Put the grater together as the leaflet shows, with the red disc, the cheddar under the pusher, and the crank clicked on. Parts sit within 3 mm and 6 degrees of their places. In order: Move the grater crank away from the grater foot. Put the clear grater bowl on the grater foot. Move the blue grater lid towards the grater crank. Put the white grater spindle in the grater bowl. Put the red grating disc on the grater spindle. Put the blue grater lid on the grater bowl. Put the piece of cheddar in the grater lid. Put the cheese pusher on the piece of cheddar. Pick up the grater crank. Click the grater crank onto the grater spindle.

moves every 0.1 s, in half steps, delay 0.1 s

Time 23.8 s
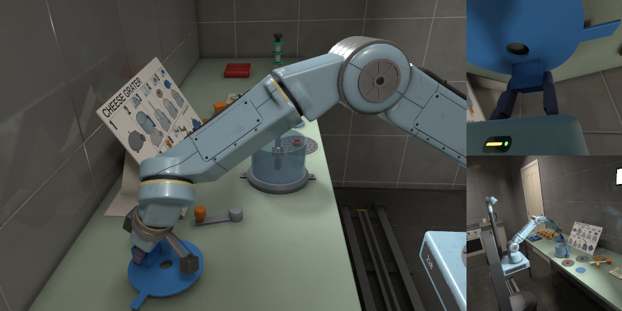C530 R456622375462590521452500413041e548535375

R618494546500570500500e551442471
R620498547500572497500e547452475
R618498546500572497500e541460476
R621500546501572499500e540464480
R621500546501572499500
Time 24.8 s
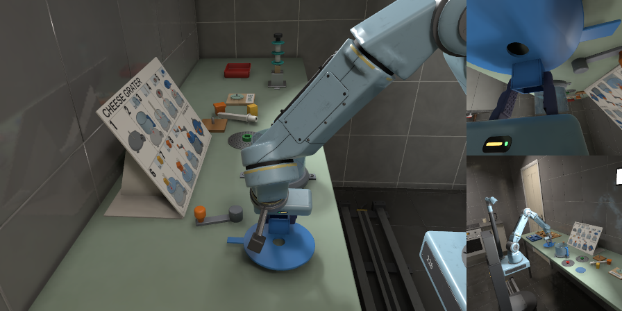C530 R516622399507590542402500517041e568517368

R521516506500512500500
R506518500
R501518501
R500512500
hold
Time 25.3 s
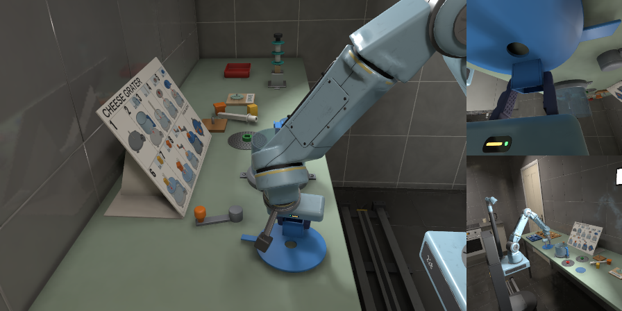C530 R520627400511590541403500526041e566518367

hold
hold
R499500501500500500512
hold
R500500500
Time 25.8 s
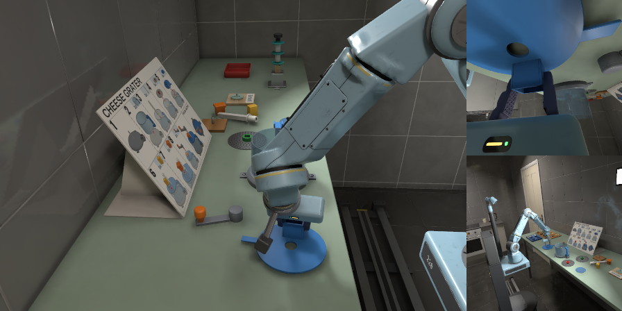C530 R520627400511590541403500526049e566518367

hold
hold
hold
R497490497
R496476496
R494458495
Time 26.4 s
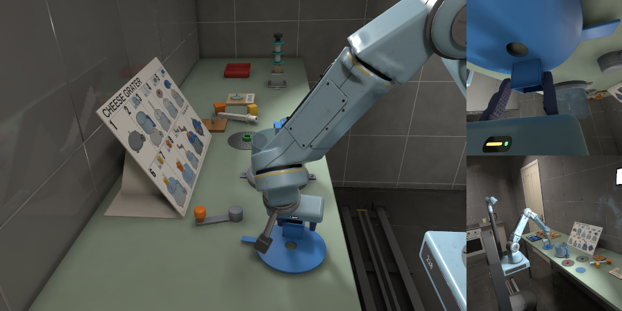C530 R520625400511590541403500526053e567517367

R495444493
R497430494
R500424497
R500422500
R500428500
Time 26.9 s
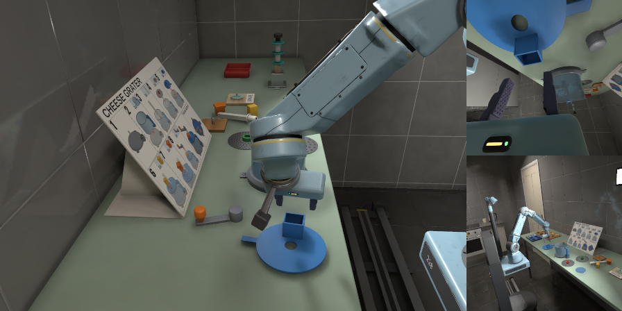C530 R519608399511591541403500526053e578510369

R500446500
R500464500
R499484501
R499494501
R500500500
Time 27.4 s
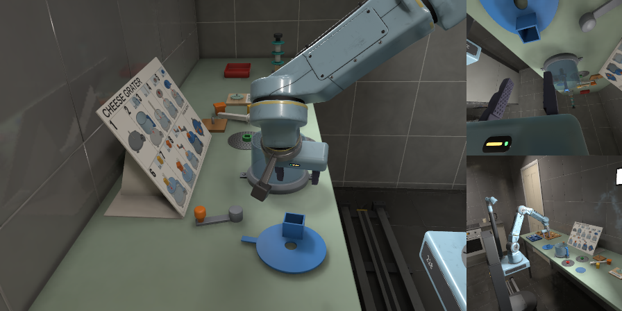C530 R519597399511590541403500526053e582507370

hold
hold
B500496500
B500488500
B500479500
B500471500
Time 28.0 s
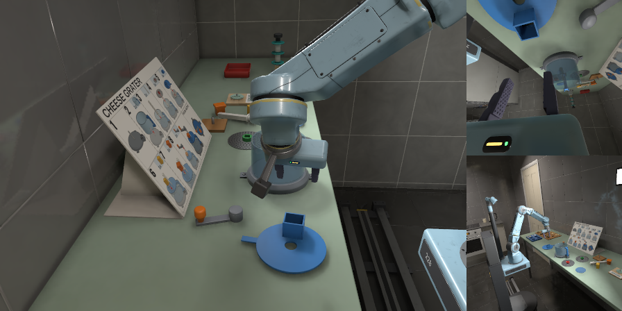C530 R520597403511590541403500526053e583507374

B500463500
B500456500
B500450500
B500444500
B499440500
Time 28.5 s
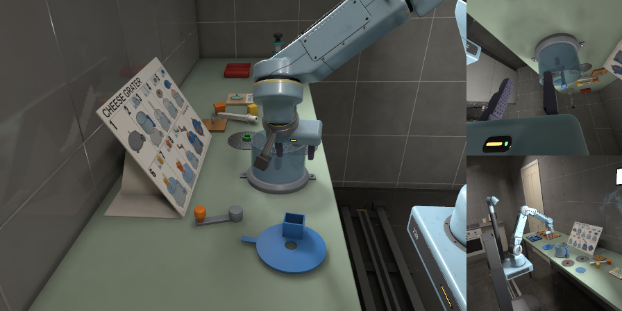C530 R522597428511590541403500526053e585507399

B499436501
B500433501
B500432500
B500432500
B500432500
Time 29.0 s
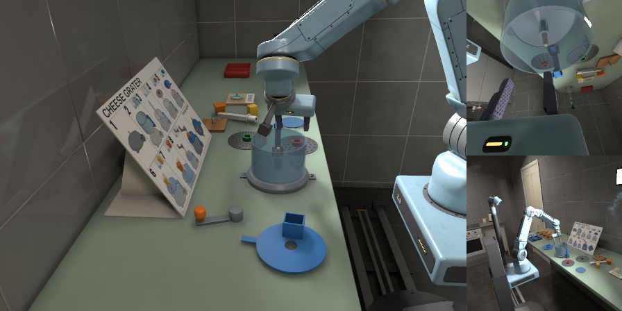C530 R526597463511590541403500526053e589507434

B499433500
B499436500
B500441500
B500446500
B500451500
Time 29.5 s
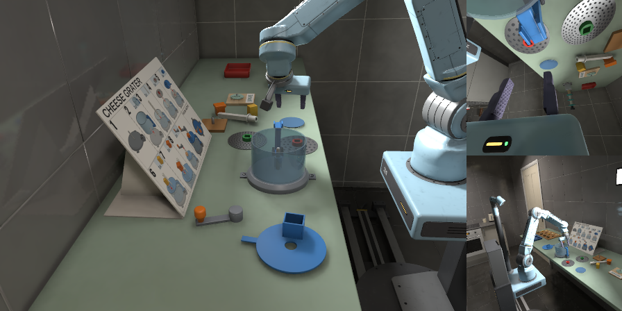C530 R529597497511590541403500526053e592507468

B500457501
B500465501
B500473500
B500481500
B500490500
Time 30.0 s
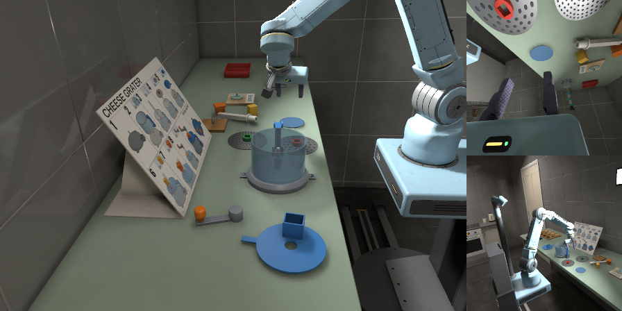C530 R531597515511590541403500526053e594507485

hold
hold
hold
hold
R495498506500508500500
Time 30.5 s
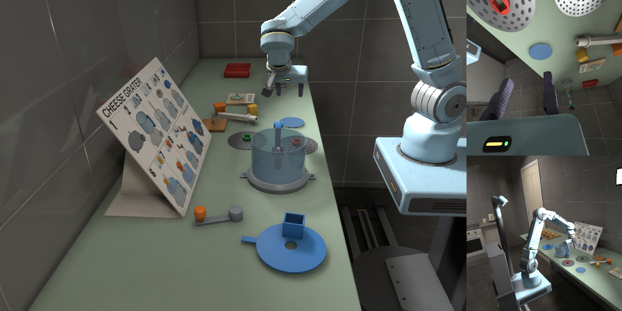C530 R531597515511590541403500526053e594507486

R488496516499518501500
R476500532497536500500
R468508544496552502476
R460518550497562503500
R457520553496564504500
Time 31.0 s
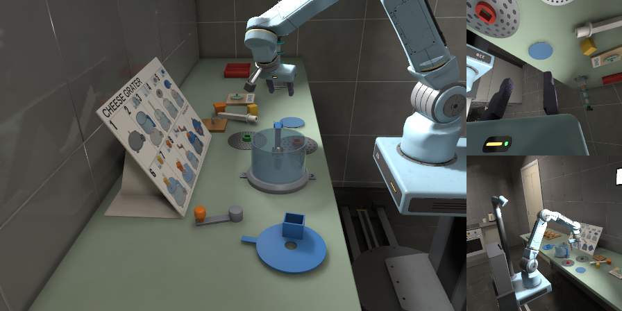C530 R524598523524592533419500559043e582514489

R454522556496566504500
R456524554497566503500
R456524551499566504500
R454526553497566506500
R456528554499564507500
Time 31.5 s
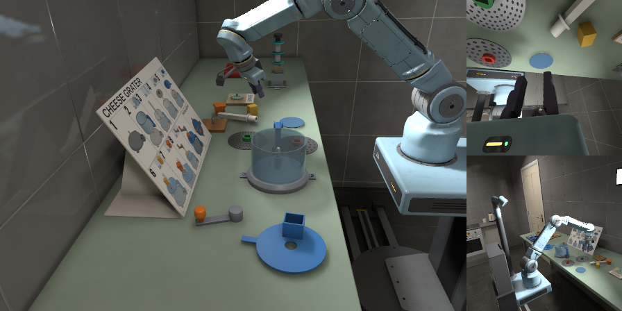C530 R511604538534593510470500595029e563531499

R454528553500564506500
R453530552500566506500
R453532554500566506500
R457530550500560506500
R459530544503556506500
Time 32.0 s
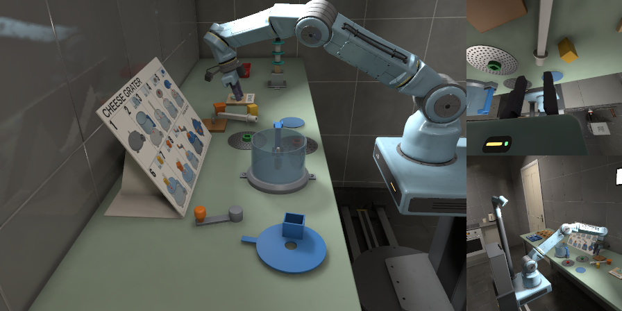C530 R499612552530595490530500595029e552551515

R470526532502542504500
R482520519501524501500
R492510509501510501500
hold
hold
